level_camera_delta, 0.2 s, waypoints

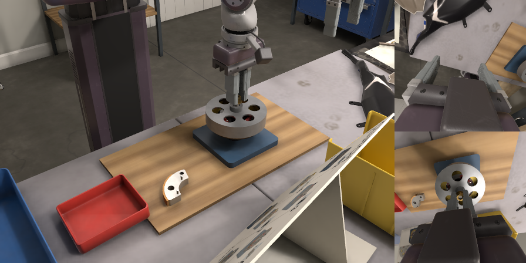R 76 468 746, 1 100 0, 81 -1 59, 16. L 346 404 961, 1 100 0, -73 1 -68, 94. Base. Camera 596, -1 60 80, 100 2 0

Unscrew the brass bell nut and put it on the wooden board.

R497471490500501500484 L501500500500501500500 B500500500
